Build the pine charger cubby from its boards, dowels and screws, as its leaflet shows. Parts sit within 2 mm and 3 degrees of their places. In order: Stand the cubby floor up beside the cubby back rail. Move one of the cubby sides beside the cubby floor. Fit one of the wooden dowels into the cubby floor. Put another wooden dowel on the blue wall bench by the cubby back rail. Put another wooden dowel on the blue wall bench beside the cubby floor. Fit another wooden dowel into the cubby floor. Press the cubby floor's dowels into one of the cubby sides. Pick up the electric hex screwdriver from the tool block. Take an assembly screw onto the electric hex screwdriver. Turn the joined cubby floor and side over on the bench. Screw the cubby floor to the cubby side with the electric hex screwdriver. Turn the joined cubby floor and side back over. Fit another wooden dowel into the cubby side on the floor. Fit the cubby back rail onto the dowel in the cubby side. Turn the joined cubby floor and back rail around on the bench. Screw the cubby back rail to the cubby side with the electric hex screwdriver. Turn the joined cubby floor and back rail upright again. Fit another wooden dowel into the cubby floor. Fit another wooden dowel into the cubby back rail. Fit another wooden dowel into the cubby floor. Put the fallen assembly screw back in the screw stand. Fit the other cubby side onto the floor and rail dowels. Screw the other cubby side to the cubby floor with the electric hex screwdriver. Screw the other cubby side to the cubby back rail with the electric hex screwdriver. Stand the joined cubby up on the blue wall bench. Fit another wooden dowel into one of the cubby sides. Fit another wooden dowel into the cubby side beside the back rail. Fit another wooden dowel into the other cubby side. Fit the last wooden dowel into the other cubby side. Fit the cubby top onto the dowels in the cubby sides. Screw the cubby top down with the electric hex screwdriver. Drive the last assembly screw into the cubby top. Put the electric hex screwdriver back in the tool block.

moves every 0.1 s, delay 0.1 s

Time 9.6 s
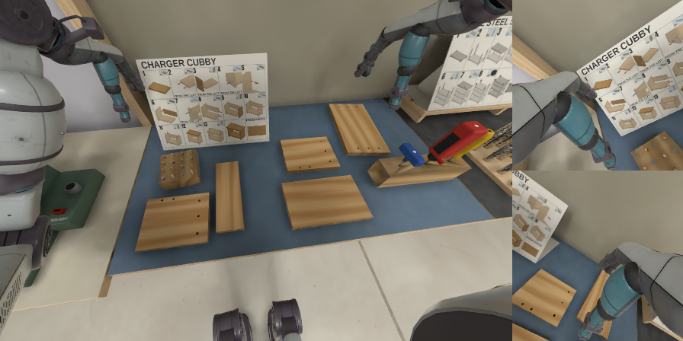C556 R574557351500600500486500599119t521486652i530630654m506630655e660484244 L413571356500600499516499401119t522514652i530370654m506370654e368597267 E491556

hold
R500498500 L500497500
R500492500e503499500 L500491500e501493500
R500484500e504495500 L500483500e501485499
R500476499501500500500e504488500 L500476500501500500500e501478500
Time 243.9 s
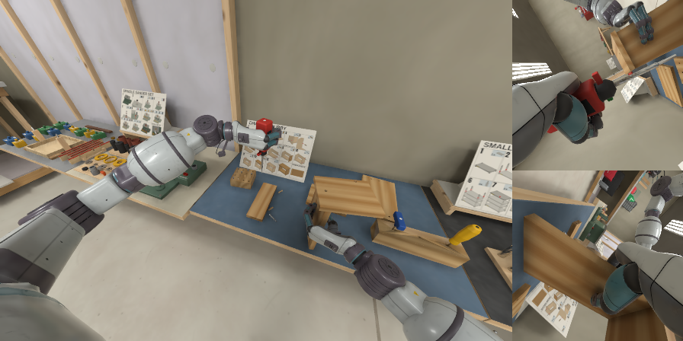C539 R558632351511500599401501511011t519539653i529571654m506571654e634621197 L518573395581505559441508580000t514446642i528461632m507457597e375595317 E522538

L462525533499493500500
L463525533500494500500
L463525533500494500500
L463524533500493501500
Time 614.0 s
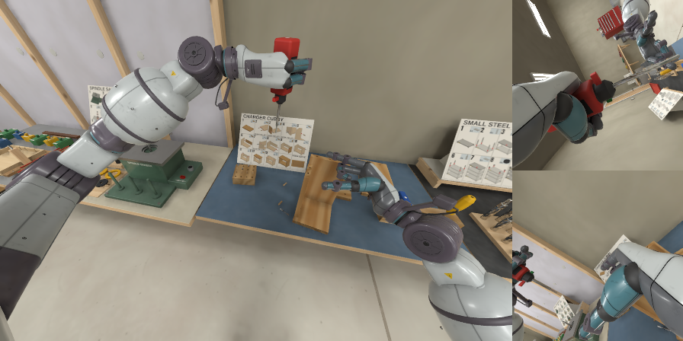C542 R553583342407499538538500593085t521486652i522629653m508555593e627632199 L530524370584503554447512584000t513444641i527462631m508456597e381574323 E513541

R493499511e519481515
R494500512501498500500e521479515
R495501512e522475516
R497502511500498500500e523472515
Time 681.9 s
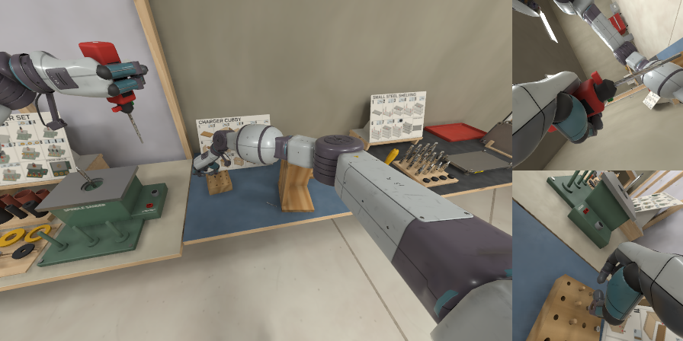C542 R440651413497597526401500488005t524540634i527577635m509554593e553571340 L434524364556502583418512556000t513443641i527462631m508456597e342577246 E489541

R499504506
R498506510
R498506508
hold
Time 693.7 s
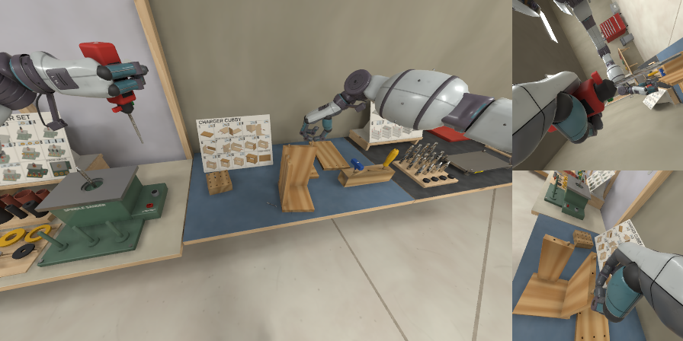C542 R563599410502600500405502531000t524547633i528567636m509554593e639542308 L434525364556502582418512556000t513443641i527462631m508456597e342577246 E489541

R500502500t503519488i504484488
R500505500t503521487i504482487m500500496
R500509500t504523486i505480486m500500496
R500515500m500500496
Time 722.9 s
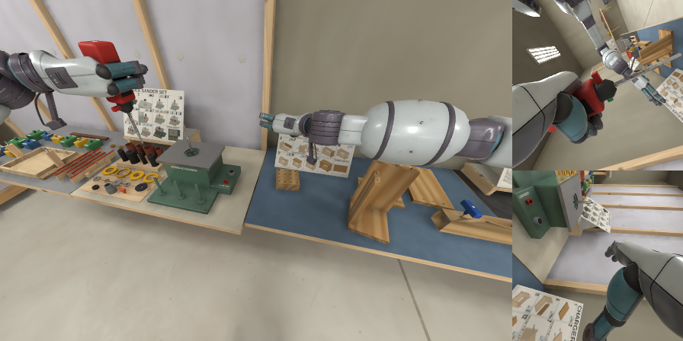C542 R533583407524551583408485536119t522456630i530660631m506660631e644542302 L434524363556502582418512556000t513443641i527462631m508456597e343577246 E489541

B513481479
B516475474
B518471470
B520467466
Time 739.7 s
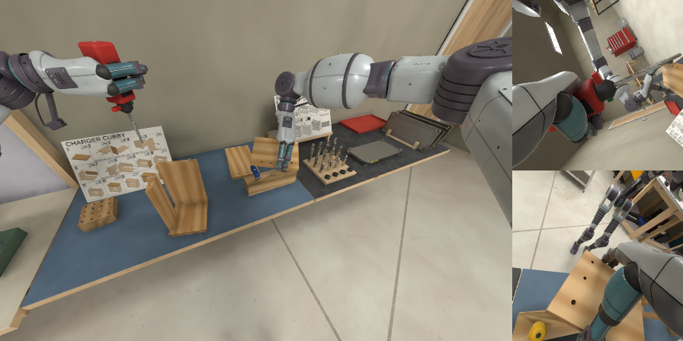C542 R527606394489597521484519403119t522475645i531640647m506640649e601522332 L434524363557502582418512556000t513443641i527462631m508456597e342577246 E489541

R489499458512512512500t499517505i499473507m499493501e551498470
R490501457511512512500e548501469
R490500457512512512500e544501469
R490500457512512511500e540502469
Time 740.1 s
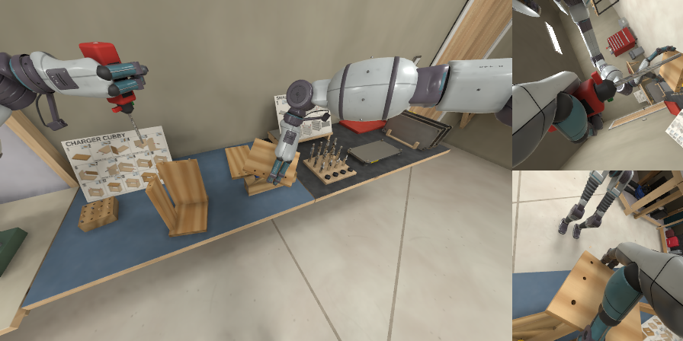C542 R522606378481589541465533412119t522475645i530640648m506640649e622520319 L434525364557502582418512556000t513443641i527462631m508456597e342577246 E489541

R489502458512512511500e535503471
R488502461512512511500e529503474
R487504464512512511500e522503479
R486506469512512511500
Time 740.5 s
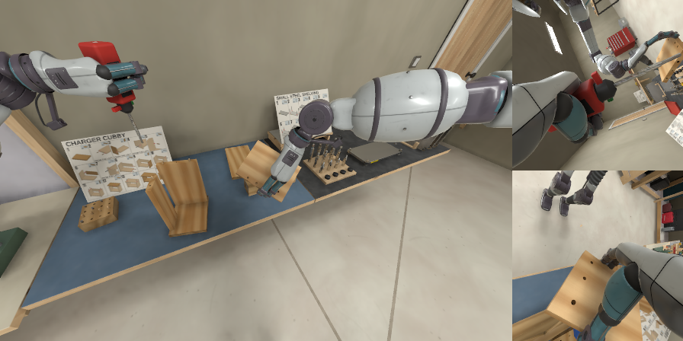C542 R517606363479577560445541427119t522475645i530640648m506640649e635520308 L434524364557502582418512556000t513443641i527462631m508456597e342576246 E489541

R485505476512511510500
R485509480511510510500
R484510485511509510500e506531500 Le499498499
R484512489511509509500e504541503
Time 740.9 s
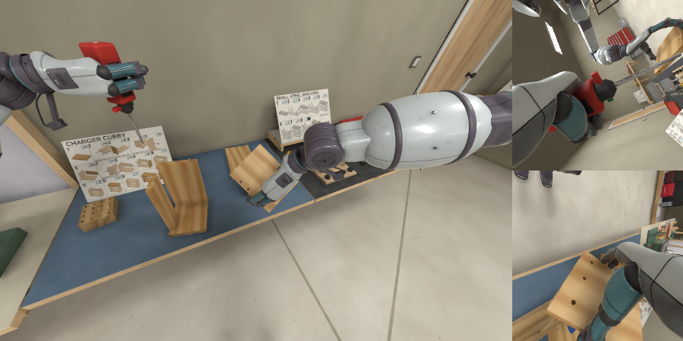C542 R511609354482564575429544445119t522475645i531640648m506640648e640523304 L434524364556502582418512556000t513443641i527462631m508456597e342577246 E489541

R483513494511510509500t498516505i499472507m500493501
R481514497512510510500
R478517501513511511500
R477519505513512511500
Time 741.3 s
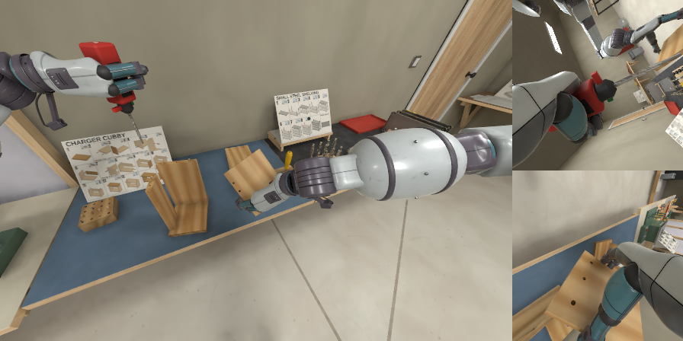C542 R504615353487550586417542463119t522474645i531639648m506639648e639539308 L434525364556503583418512556000t513443641i527462631m508456597e342577246 E489541

R475521509513512511500
R475522511514512511500
R475523512514512511500
R475523512514512511500e466557510
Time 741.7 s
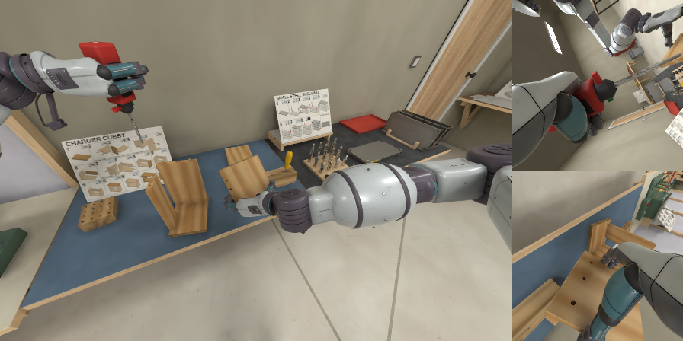C542 R495623357498533594407535486119t522474645i531639648m506639648e630561314 L434525364556503583418512556000t513443641i527462631m508456597e342576246 E489541

R474523512514512510500e462555509
R474523512515512510500e460554506
R474523513514512510500e458553503
R474524513514512510500e456551501
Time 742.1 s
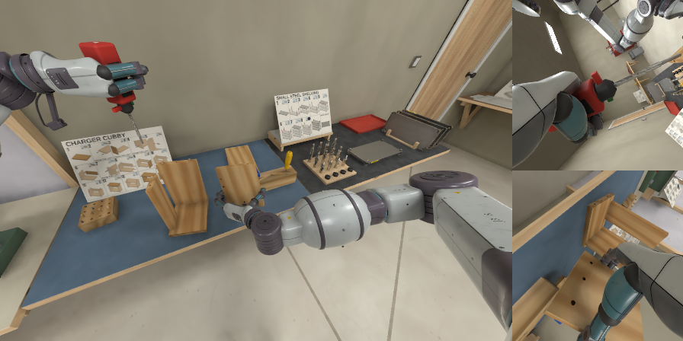C542 R486632363512515598403523508119t522474645i531639648m506639648e615584318 L434525364556503583418512556000t513443641i527462631m508456597e342577246 E489541

R474524513514512510500e453548499
R474523513514512510500
R479525510511510508500
R486529506507507505500
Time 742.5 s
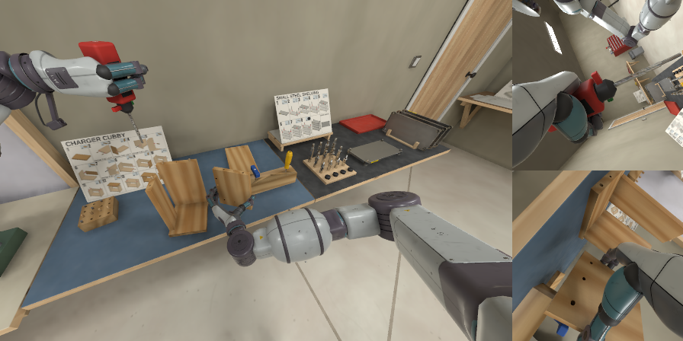C542 R476641369528500596404506528119t522474645i531639648m506639648e596603318 L434524364556503583418512556000t513443641i527462631m508456597e342576246 E489541

R493522503504503502500e482516496
R497510501
R500501500501500500500
hold
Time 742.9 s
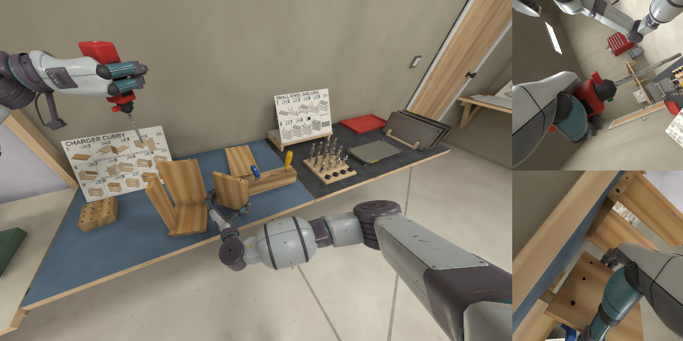C542 R474648370532496595405502532119t522474645i531639648m506639648e588611316 L434524363556502583418512556000t513443641i527462631m508456597e342576246 E489541

R500500499
R499505498500498500500
R499512497501497501500
R499514497502497501500
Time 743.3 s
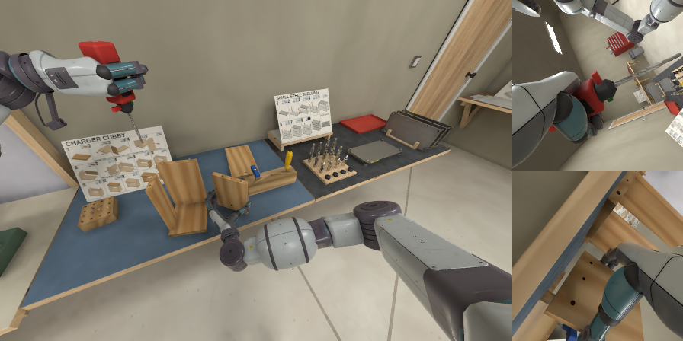C542 R474649370531496595405502531119t522474645i531639648m506639648e588611316 L434524363556502583418512556000t513443641i527462631m508456597e342576246 E489541

R500511499
R500506500
hold
hold
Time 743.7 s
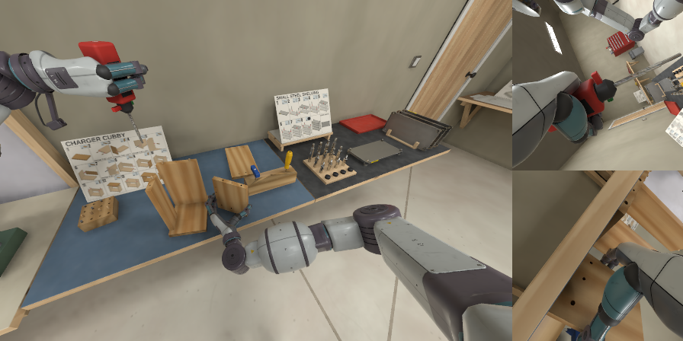C542 R473653370529495596404500529119t522474645i531639648m506639648e588613314 L434524363556502583418512556000t513443641i527462631m508456597e342576246 E489541

R500499500
hold
R500500500
R500501500
R500502500
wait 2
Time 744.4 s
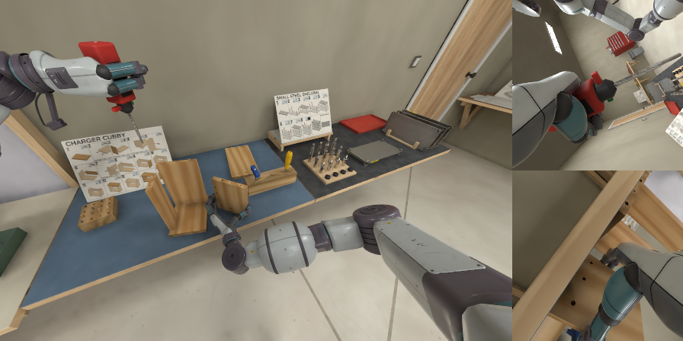C542 R473654370529495596404501529119t521474645i531639648m506639648e588613314 L434524364556502583418512556000t513443641i527462631m508456597e342576246 E489541

Rt501516505i498473507m500493501
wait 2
R500502500
R500503500
Rt503516505
hold
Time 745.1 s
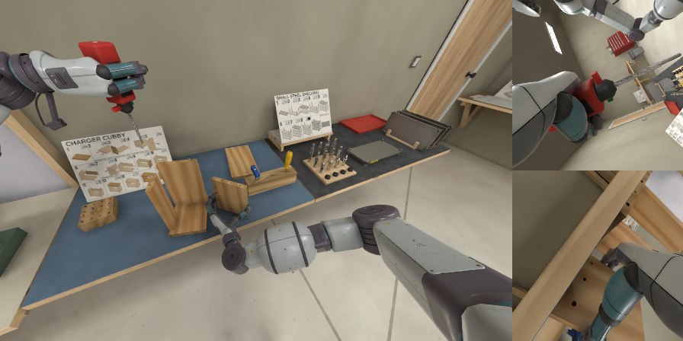C542 R473654370529495596404501529119t519474645i530639648m506639648e588613314 L434524364556502583418512556000t513443641i527462631m508456597e342577246 E489541

hold
Rt501512505i499483506m500495501
Rt500502501i500496501m500499500
Rt500500499i500500499m500501500
Rt499500499i500501499m500501499
Rt499499499m500501499
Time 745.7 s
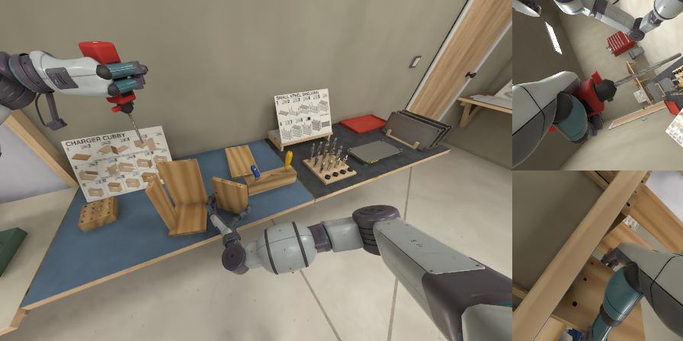C542 R473655370529495596404501529119t518473644i530641647m505641648e588614314 L434524364556502582418512556000t513443641i527462631m508456597e342577246 E489541

R500501499t501499500i501500500
Rt501496498i501503498m501503497e499497502
Rt500493496i501508493m501508493
Rt501490491i500512489m501512490
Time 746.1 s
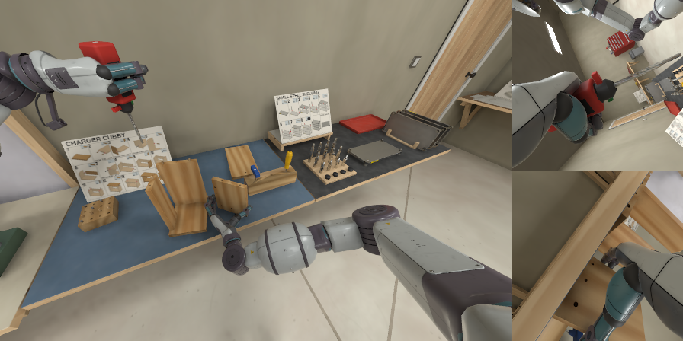C542 R473655370529495596404500529119t518470642i530643645m506643646e588614314 L434524364556502583418512556000t513443641i527462631m508456597e342577246 E489541

Rt503491492i500512489m500512490
Rt503492492i499511490m500511491
Rt502494494
Rt501496496
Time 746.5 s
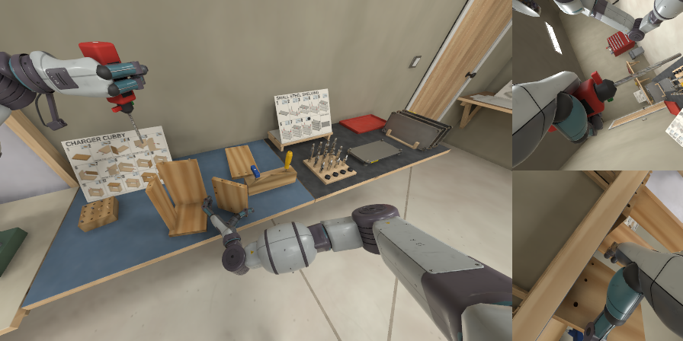C542 R473655370529495596404500529119t521458633i530658632m506658634e587613314 L434524364556502583418512556000t513443641i527462631m508456597e342577246 E489541

Ri500501499
hold
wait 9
R496500487t500503502i500498503m500497503
R493501473t500506505i500494506m500494506
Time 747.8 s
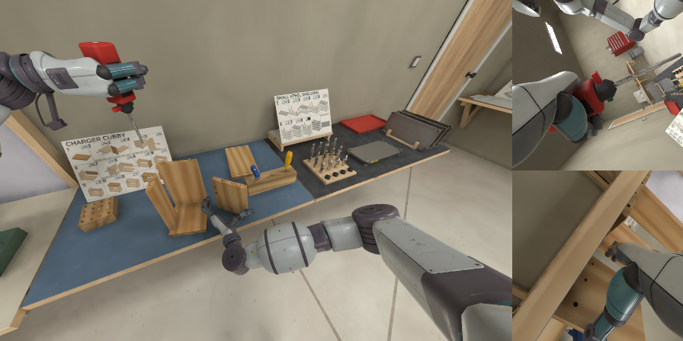C542 R473655370529495596404500529119t521456630i530660630m506660632e587613314 L434524364556502582418512556000t513443641i527462631m508456597e342577246 E489541

R492501464500499500500t500509509i500491508m500491508e494511494
R495498467500496499500t500511510i500489509m500489509e500505496
R504493480500490499500t500512509i500489509m500489509e519489501
R513488492500485500500t500510507i500489509m500489509e538474504
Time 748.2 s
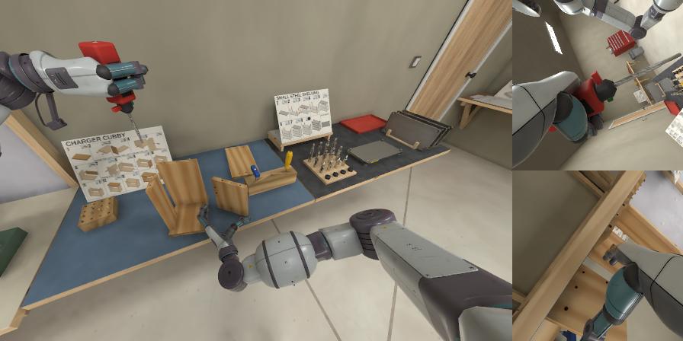C542 R470655356525495597403501525119t521466640i530649640m506649641e586616312 L434524364556502582418512556000t513443641i527462631m508456597e342577246 E489541

R520484501500481500500i500489508m500489508e548463506
R521484502499480499500t500504502i500488507m500488507e550459504
R520484503499480499500t500502501i500488507m500488506e549458501
R519483503500480500500t500502501i500489506m500488504e547458497
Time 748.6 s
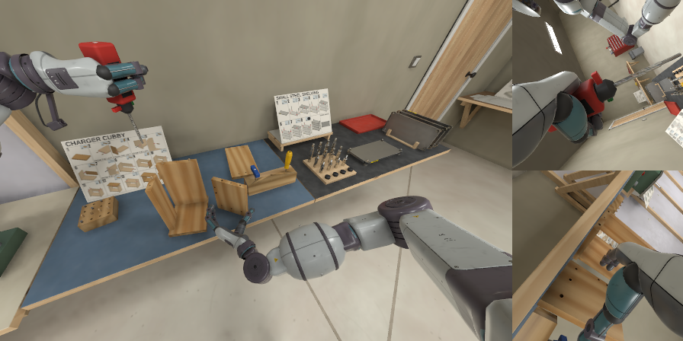C542 R476649355500496600400502500119t521475646i530636650m506635652e603604314 L434524364557502582418512556000t513443641i527462631m508456597e342577246 E489541

R520484503500480500500t500505503i500489504m500489502e545459494
R520485504500479499500t500508505i500489502m500490501e542460492
R520487504499479499500t500510505i500490500m500490500e538462490
R520489504499479500500t500511504i500491499m500489500e533466489
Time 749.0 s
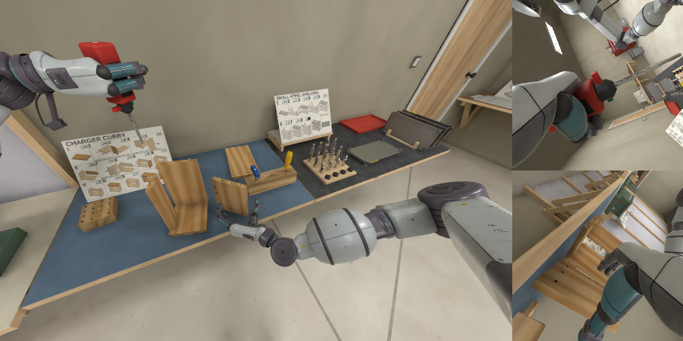C542 R483643356472497596404502472119t521481650i529621655m506622655e621588312 L434524363557502582418512556000t513443641i527462631m508456597e342576246 E489541

R519491505499480500500t500511503i500491500m500489500e527468490
R519493505500480499500t500510501i500490500m500489500e520467495
R519494506500480499500t500510501i500489500m500489500e512463502
R519497505499479499500t500510500i500489500m500489500
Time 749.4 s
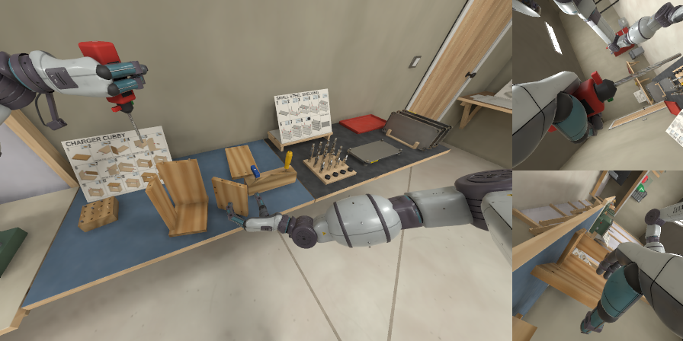C542 R490639357447498585415502447093t521495653i529609655m506608655e632574308 L434524364556502582418512556000t513443641i527462631m508456597e342577246 E489541

R518498506499479499500t500510500i501489500m499489500
R518499506499479498500t500511500i501489500m499489500e494466513
R518500506499480498500t500511500i500495500m500495500e492474512
R518501506499480499500t500511500i500495500m500495500
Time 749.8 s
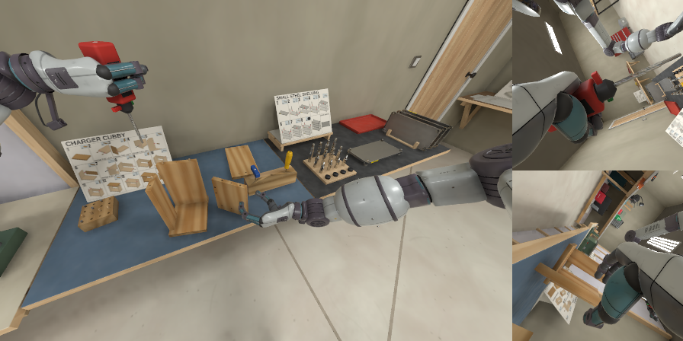C542 R497638358425500566434502425067t521508653i530595655m505594655e633559312 L434524363556502583418512556000t513443641i527462631m508456597e342576246 E489541

R518501506500480499500t500511500i500497500
R516500507500480499500t500511500m500498500
R505500509499484499500t500502500i500497500m500498500
R493500510499488499500t501510499i500492499m500496499
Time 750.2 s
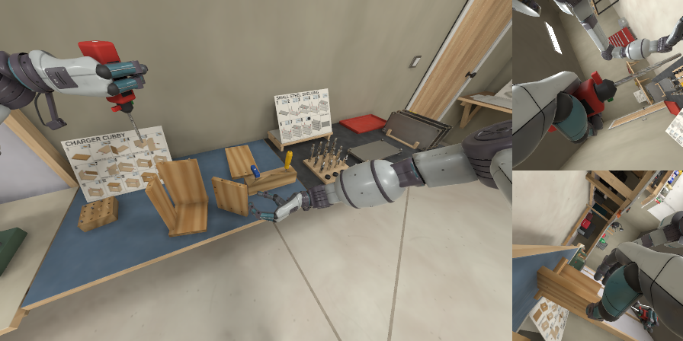C542 R503638359410502544456501410050t521521653i530592655m506591655e627551318 L434524363556502583418512556000t513443641i527462631m508456597e342576246 E489541

R491500507t500501500i499500500m500501500
R496500503500498500500t500502500i500501500m500501500
Rt499500500i500504500
Rt500501500
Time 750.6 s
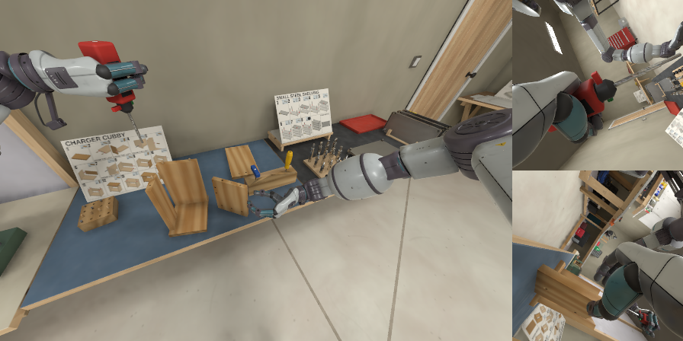C542 R500638361407502537463501407046t521524653i530590655m506591654e621549322 L434524363556502583418512556000t513443641i527462631m508456597e342576246 E489541

Ri500501500
hold
hold
R500500501
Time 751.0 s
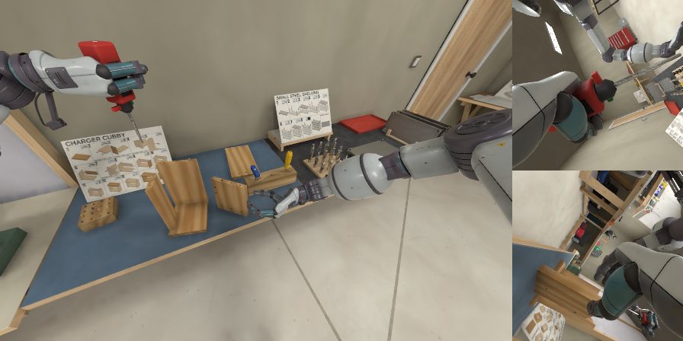C542 R500638361407502537463501407046t521525653i530591654m506591654e620549323 L434524363556502583418512556000t513443641i527462631m508456597e342576246 E489541

R500500501
hold
hold
R490502503
R480503506501501500500
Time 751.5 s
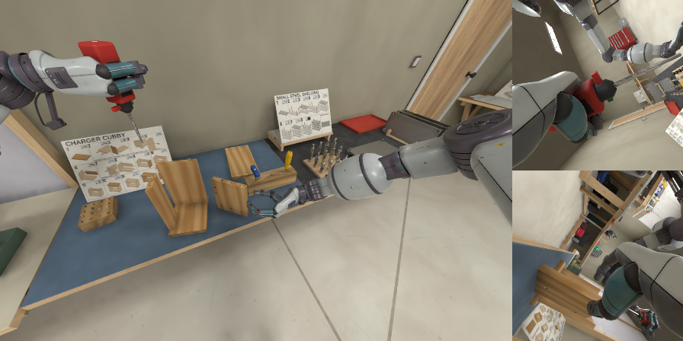C542 R500638361407502537463501407046t521525653i530591654m506591654e620549323 L434524363556502583418512556000t513443641i527462631m508456597e342576246 E489541

R473502508
R472500510
R471499511
R472501511
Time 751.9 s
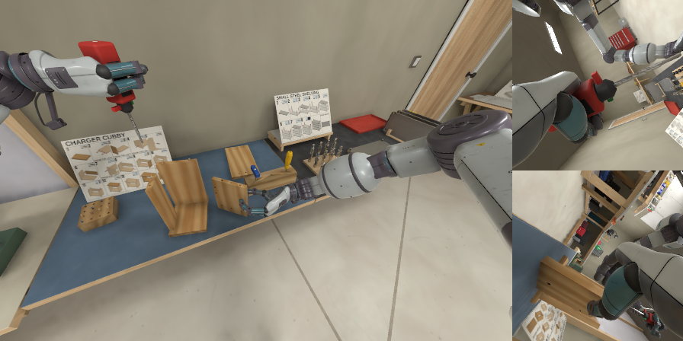C542 R491639364407502537463501407046t521525653i530591654m506591654e614551327 L434524363556502583418512556000t513443641i527462631m508456597e342576246 E489541

R471500510
R473500510
R483500506
hold
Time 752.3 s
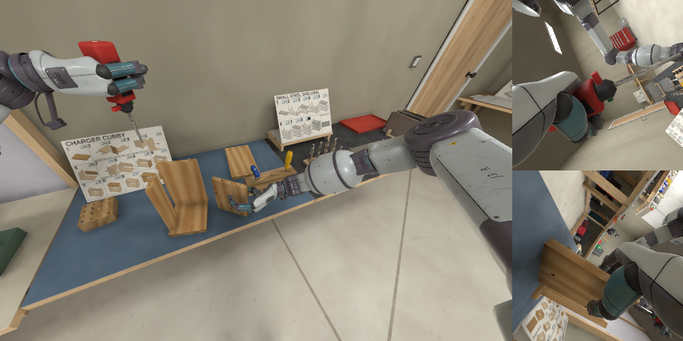C542 R479639369407502537463502407046t521525653i530591654m506591654e604554331 L434524363556502583418512556000t513443641i527462631m508456597e342576246 E489541

hold
hold
R500499500
hold
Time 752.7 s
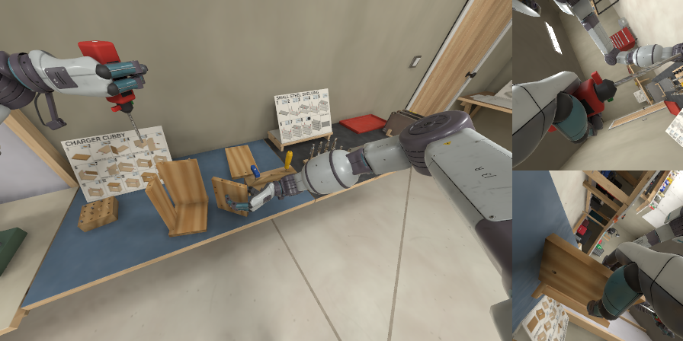C542 R477640370407502538462502407046t521525653i530591654m506591654e603554332 L434524363556502582418512556000t513443641i527462631m508456597e342576246 E489541

hold
hold
R500499500
hold
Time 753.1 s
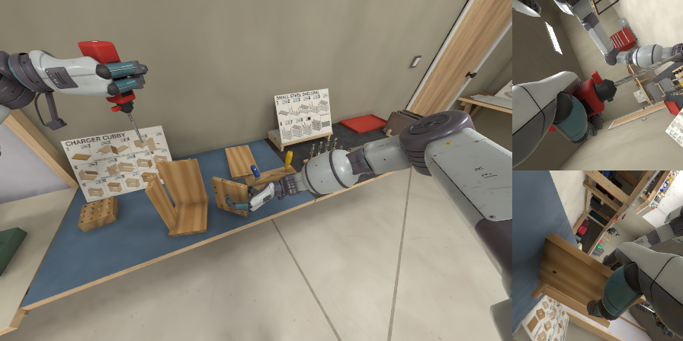C542 R477639370407502538462502407046t521525653i530591654m506591654e603554332 L434524363556502582418512556000t513443641i527462631m508456597e342576246 E489541

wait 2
Rt500504500i500497500m500497500
Rt500505500i500496500m500495500
Rt500505500i500496500m500495500
Rt500504500i500496500m500495500
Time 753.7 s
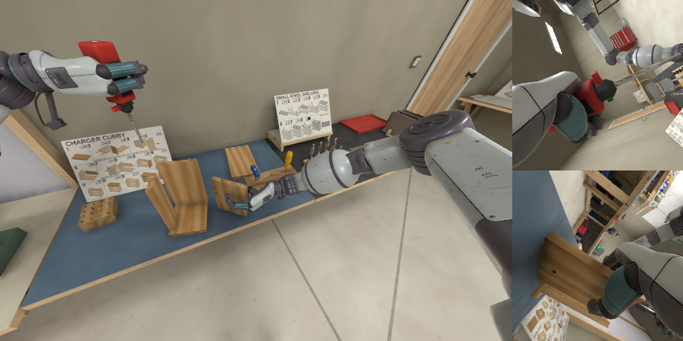C542 R477639370407502538462502407039t521528653i530588654m506587654e603554332 L434524363556502582418512556000t513443641i527462631m508456597e342576246 E489541

Rt500504500i500496500m500495500
Rt500504500i500496500m500495500
Rt500504500i500496500m500495500
Rt500504500i500496500m500495500
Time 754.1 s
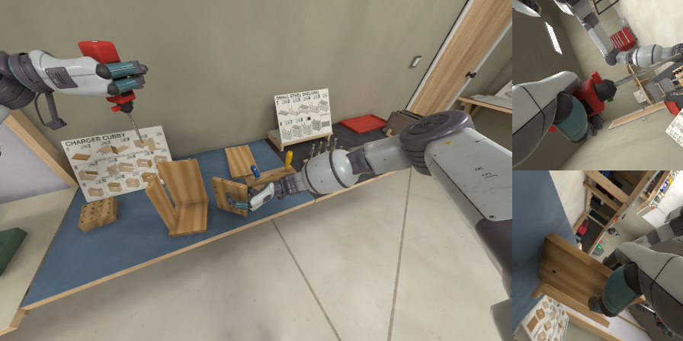C542 R477639370407502538462502407029t522533653i530583654m506581654e603554332 L434524363556502583418512556000t513443641i527462631m508456597e342576246 E489541

Rt500504500i500496500m500495500
Rt500504500i500495500m500495500
Rt500505500i500495500m500495500
Rt500505500i500495500m500495500
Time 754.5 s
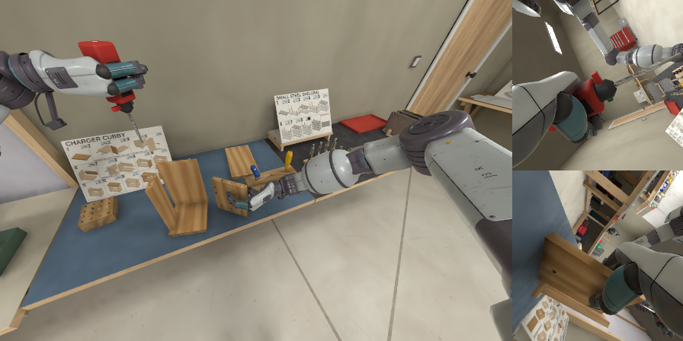C542 R477639370407502538462502407019t522537653i530578655m506575655e603554332 L434524363556502583418512556000t513443641i527462631m508456597e342576246 E489541

Rt500502500i500495500m500499500
Rt500499500i500495500
Rt500503499i500499500m500498499
Rt501518495i500492497m500493498
Rt503533488i500483492m501489495
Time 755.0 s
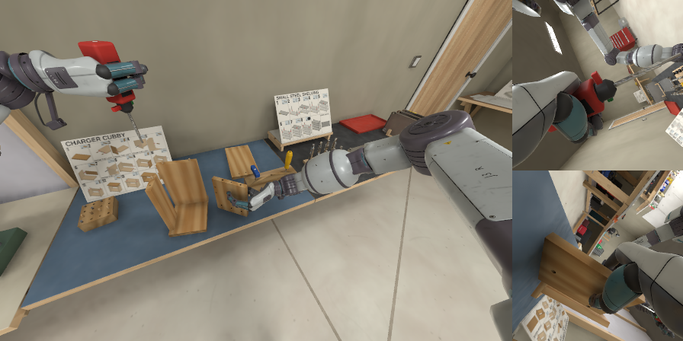C542 R477639370407502538462502407016t522537654i530574655m506574655e603554332 L434524363556502582418512556000t513443641i527462631m508456597e342576246 E489541

Rt505541482i499476489m501486493
hold
Rm501485493
Ri501476490
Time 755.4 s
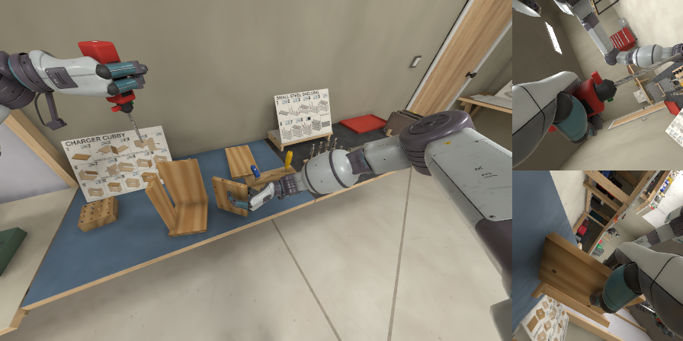C542 R477639370407502538462502407011t522541653i528573654m506573654e603554332 L434524363556502583418512556000t513443641i527462631m508456597e342576246 E489541

hold
hold
hold
R500501500
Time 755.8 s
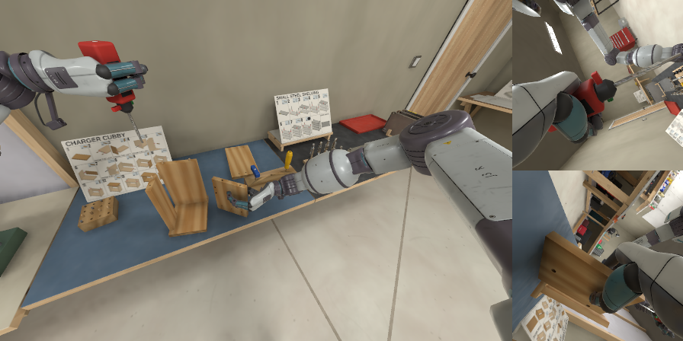C542 R477639370407502537463502407011t523541653i531573654m507573655e603554332 L434524363556502583418512556000t513443641i527462631m508456597e342576246 E489541

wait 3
R500501500500500500500 E509500
E532501
E562501
E585501
E587501
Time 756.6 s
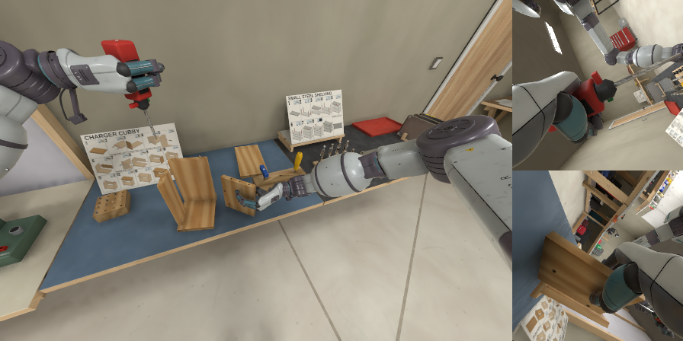C542 R491639371411501546454501411011t523541653i531573654m507573655e613554321 L447524369564502577424512564000t513443641i527462631m508456597e345576261 E495541

E566500
hold
hold
hold
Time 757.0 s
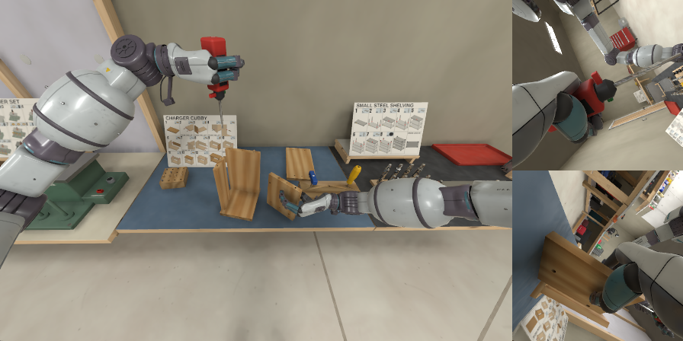C542 R534639367429501571429501429011t523541653i531573654m507573655e636554283 L492524378584502554446512584000t513443641i527462631m508456597e362576306 E512541

hold
hold
hold
R499482498
R497465495502499499500
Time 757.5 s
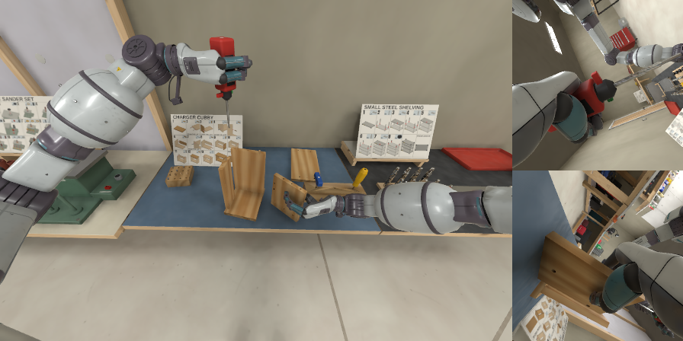C542 R537639366431502572428501431011t523541653i531573654m507573655e637554280 L495524378585502552448512585000t513443641i527462631m508456597e363576309 E513541

R489456486508498496500
R480461474512496493500
R475465468515495492500
R474467468516495491500
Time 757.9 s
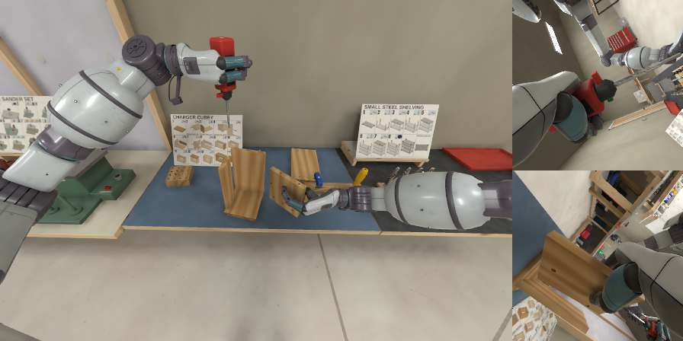C542 R531623359428498570431514429011t523542653i531573654m507573655e641543275 L495524378585502552448512585000t513443641i527462631m508456597e363576309 E513541

R474470467516495491500
R474469467516494491500
R475469467516494491500
R475469468516494491500e504477490
